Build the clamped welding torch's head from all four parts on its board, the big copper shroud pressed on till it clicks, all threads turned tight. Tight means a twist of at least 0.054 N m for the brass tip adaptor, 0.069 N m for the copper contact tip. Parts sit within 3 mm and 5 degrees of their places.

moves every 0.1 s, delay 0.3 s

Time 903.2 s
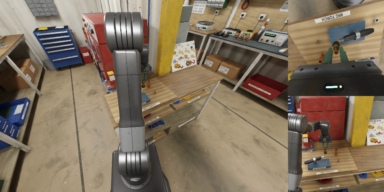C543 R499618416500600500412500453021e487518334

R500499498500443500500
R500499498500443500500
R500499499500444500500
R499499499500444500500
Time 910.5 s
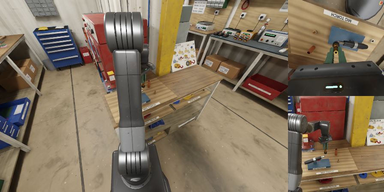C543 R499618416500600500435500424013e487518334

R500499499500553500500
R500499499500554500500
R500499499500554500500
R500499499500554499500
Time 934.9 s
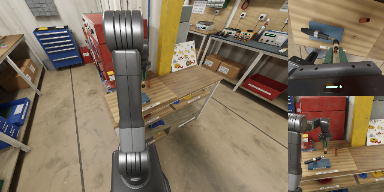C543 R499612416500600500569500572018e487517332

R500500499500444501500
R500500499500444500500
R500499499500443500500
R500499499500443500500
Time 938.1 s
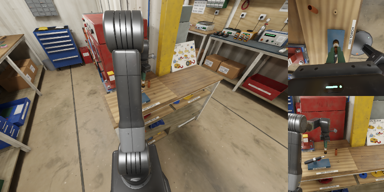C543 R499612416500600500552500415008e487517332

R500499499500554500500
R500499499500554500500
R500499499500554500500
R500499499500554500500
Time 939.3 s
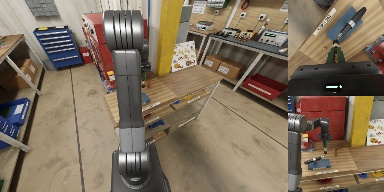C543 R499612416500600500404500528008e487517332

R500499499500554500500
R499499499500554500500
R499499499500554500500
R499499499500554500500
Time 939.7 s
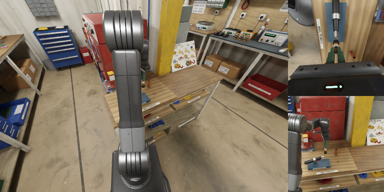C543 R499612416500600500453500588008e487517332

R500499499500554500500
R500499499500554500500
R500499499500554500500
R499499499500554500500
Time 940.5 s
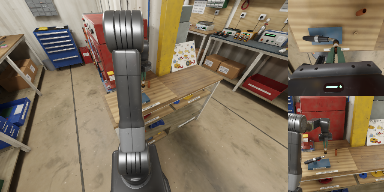C543 R499612416500600500590500545008e487517332

hold
hold
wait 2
R500500498
hold
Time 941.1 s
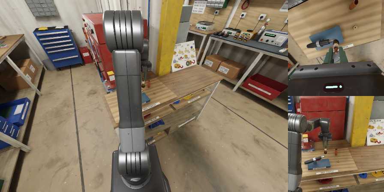C543 R499612416500600500596500526018e487517332

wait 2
R500499499501477500500
R500499499501453500500
R500499499500444500500
R500500499500444500500
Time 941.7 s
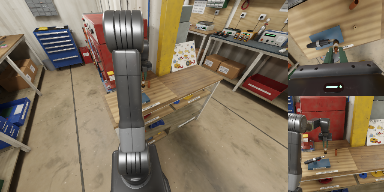C543 R499612416500600500596500527018e487517332

R500500499500444500500
R500499498500443500500
R500499498500443500500
R500499499500444500500
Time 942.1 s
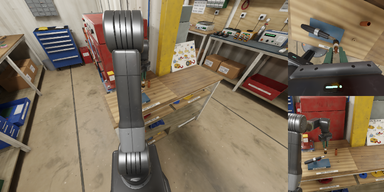C543 R499612416500600500553500585018e487517331

R500499499500444500500
R500499499500443500500
R500499499500443500500
R500499499500444500500
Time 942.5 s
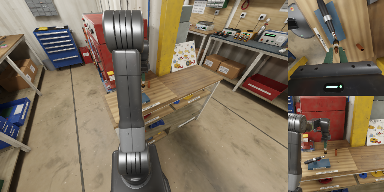C543 R499612416500600500482500598018e487517331

R500500498500444500500
R500500498500443500500
R500499499500443500500
R500499499500444500500
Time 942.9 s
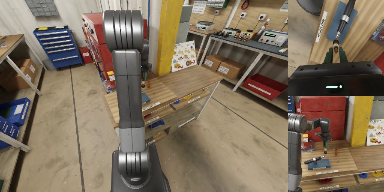C543 R499612416500600500415500553018e487517331

R500499499500444500500
R500499499500443500500
R500499499500443500500
R500500498500443500500
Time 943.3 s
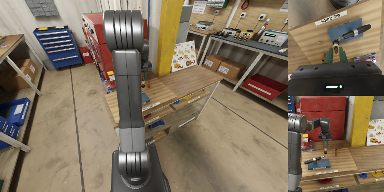C543 R499612416500600500407500462018e487517332

R500499498500444500500
R500499499500444500500
R499499499500443500500
R499499499500443500500
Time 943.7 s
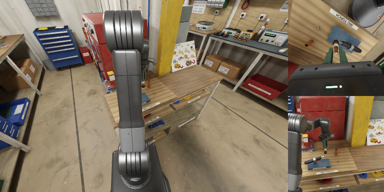C543 R499613416500600500466500406018e487517332

R500499499500444500500
R500499499500444501500
R500500499500443501500
R500499498501447500482
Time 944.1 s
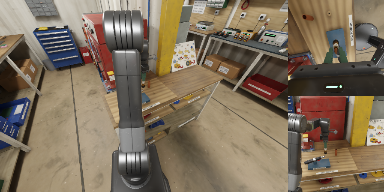C543 R499612416500600499547499412018e487517332

R500499498501470500500
R500499499500495500500
R500500499500513500500
R500500499500524500500
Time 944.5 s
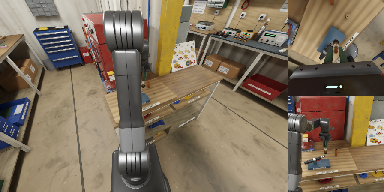C543 R499613416500600500597500474018e487517331

R500500499500538500500
R501500499500549500500
R501500499500553500500
R501500499500554500500
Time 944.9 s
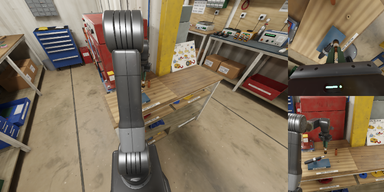C543 R499612416500600500595500469009e487517331

R501500499500554500500
R501500499500554500500
R501500499500554500500
R501500499500554500500
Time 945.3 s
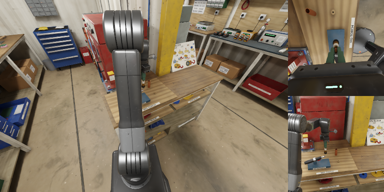C543 R499612416500600500552500415009e488517331

R501500498500554500500
R501499498500554500500
R501499498500554500500
R501499498499554500500
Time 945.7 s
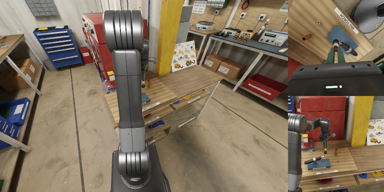C543 R499612416500600500466500406009e488517332

R501499498499555500500
R501499498500555500500
R500499498500554500500
R500499498499554500500
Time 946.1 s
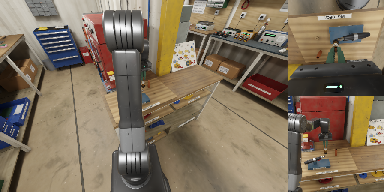C543 R499612416499600500409500459009e488517331

R500499498499554500500
R500499498500554500500
R500499498500554500500
R500499498500554500500
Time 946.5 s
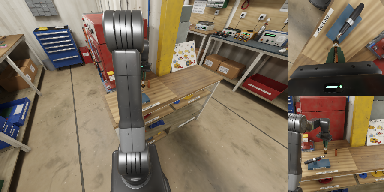C543 R499612416500600500407500538009e487517331

R499499498500554500500
R499499498500554500500
R499499498500554500500
R499499499500554500500
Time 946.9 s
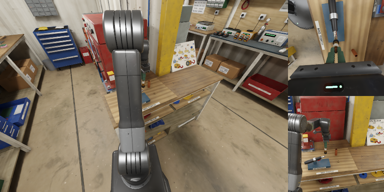C543 R499612416500600500462500593009e487517331

R499499499500554500500
R499499499500554500500
R499499499500554500500
R500499499500551500510
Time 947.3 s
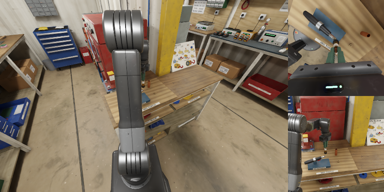C543 R499613416500600500540500592009e487517331

R500499499500532500500
R500499499500512500500
R500499499
hold
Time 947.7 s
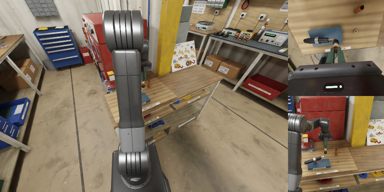C543 R499613416500600500590500544009e487517332

hold
R500499499500476500500
R500499499500453500500
R500499499501444500500
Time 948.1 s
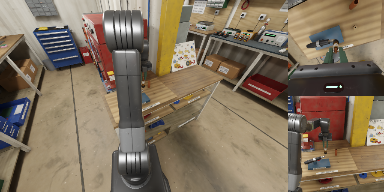C543 R499612416500600500596500526019e487517332

R500499498501444500500
R500499498500444500500
R500500499499444500500
R500500500500443500500
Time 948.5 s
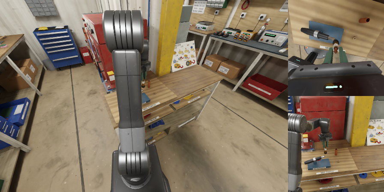C543 R499612416500600500561499579019e487517331

R500499499500443500500
R500499498500443500500
R499499499500444500500
R500500499500444500500
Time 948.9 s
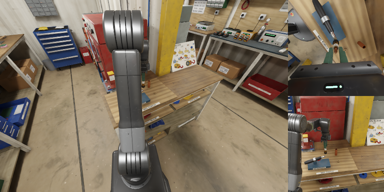C543 R499613416500600500482500598019e487517331

R500499499500443500500
R500499498500443500500
R500499498500444500500
R500499499500444500500
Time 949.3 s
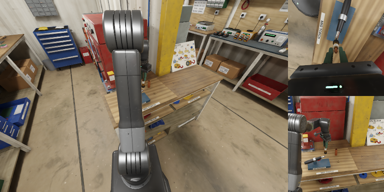C543 R499613416500600500415500553019e487517331

R500499499500443500500
R500500499500443500500
R500500498500444500500
R500499499500444500500
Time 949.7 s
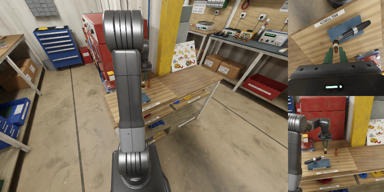C543 R499612416500600500404500472019e488517331

R500499499500443500500
R500499499500443500500
R500499499500444500500
R500499499500444500500
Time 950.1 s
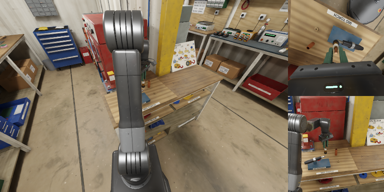C543 R499612416500600500456500410019e488517332

R500499498501443500500
R499499498501443500500
R500499498500444500500
R500500499500444500500
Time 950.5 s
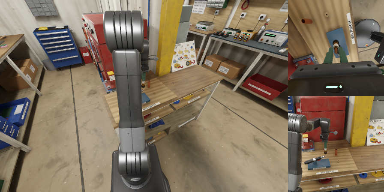C543 R499612416500600499537499407019e487517332

R500500500500448500481
R500499499500469500500
R500499499500494500500
R500499499500513500500
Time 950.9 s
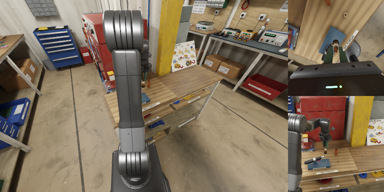C543 R499613416500600500594500465019e487517331

R500499499500524500500
R500499498500537500500
R500499498501548500500
R500499498500553500500
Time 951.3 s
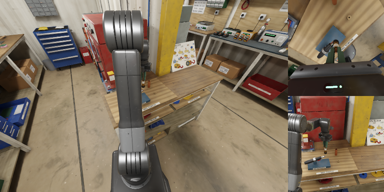C543 R499612416500600500596500473009e487517332

R500499498500554500500
R500499498500555500500
R500499498500555500500
R500499499500554500500
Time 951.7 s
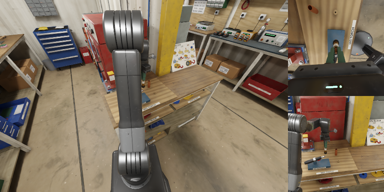C543 R499612416500600500553500415009e487517331

R500499499500554500500
R500499499500554500500
R500499499500554500500
R500499499500554500500
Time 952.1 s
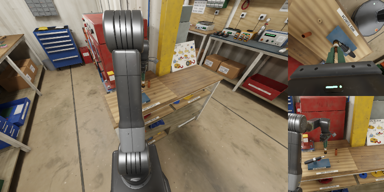C543 R499613416500600500475500403009e488517331

R500499499500554500500
R500499499500554500500
R500499499500554500500
R500499499500554500500
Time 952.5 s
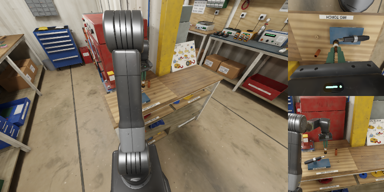C543 R499613416500600500413500451009e488517331

R500499499500554500500
R500499499500554500500
R500499499500554500500
R500499499500554500500
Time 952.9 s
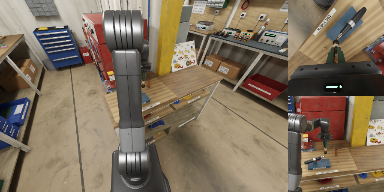C543 R499613416500600500404500528009e487517331

R500499499500554500500
R500499499500555500500
R500499499500555500500
R500498498500554500500
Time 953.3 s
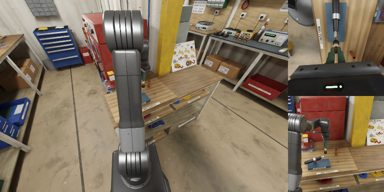C543 R499613416500600500453500588009e487517332

R500498498500554500500
R500498498500554500500
R500498498500554500500
R500498498500554500500
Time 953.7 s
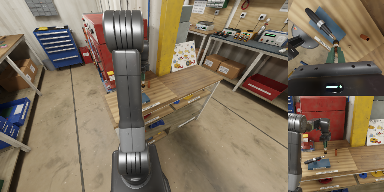C543 R499613416500600500531500595009e487517331

R500498498500550500510
R500498498500532500509
R500498498500512500500
hold
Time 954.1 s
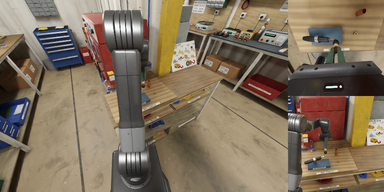C543 R499613416500600500590500544009e487517331

R500499499
hold
hold
hold
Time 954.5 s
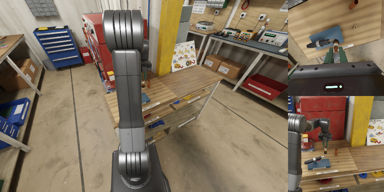C543 R499612416500600500596500526018e487517331

R500499499500479500500
R500499499500458500500
R500500499500449500500
R500500498500449500500
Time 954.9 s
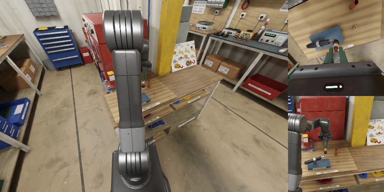C543 R499612416500600500595500530018e487517331

R500499499500449500500
R500499499500448500500
R500499499500448500500
R500499498500449500500
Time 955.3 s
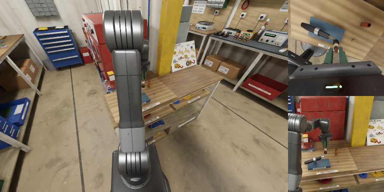C543 R499613416500600500550500586018e487517332

R500499499500449500500
R500499499500448500500
R500499499500448500500
R500499498500449500500
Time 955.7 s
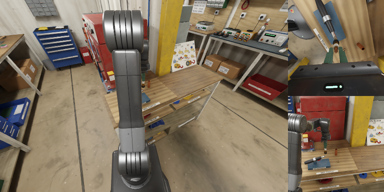C543 R499612416500600500477500597018e487517331

R500499498500449500500
R500499499500448500500
R500500499500448500500
R499500499500449500500
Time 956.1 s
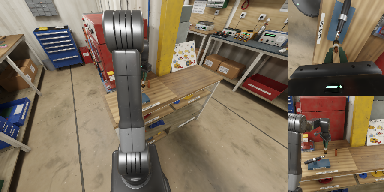C543 R499612416500600500416500554018e487517331

R499499499500449500500
R500499499500449500500
R500499498500448500500
R500499498500452500482
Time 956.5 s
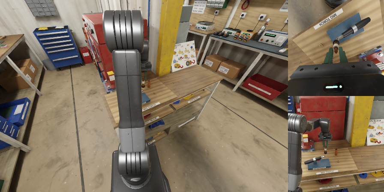C543 R499613416500600500402500481018e487517331

R500499499500473500500
R500499499500496500500
R500499499500513500500
R500499499500524500500
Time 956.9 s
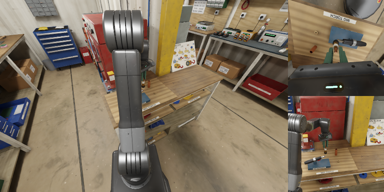C543 R499612416500600500437500422018e487517331

R500499499500537500500
R500499499500548500500
R500499499500552500500
R500499499500553500500
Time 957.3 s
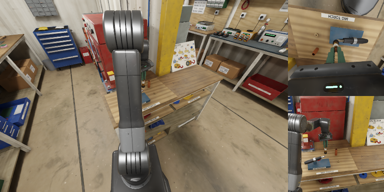C543 R499612416500600500421500439009e487517332

R500499499500554500500
R500499499500554500500
R500499499500553500500
R500499499500553500500
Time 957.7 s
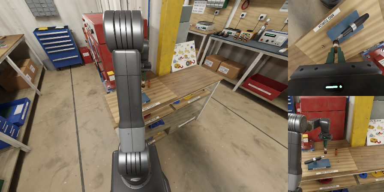C543 R499612416500600500401500512009e487517332

R500499499500554500500
R500499499500554500500
R500499498500554500500
R500499498500554500500
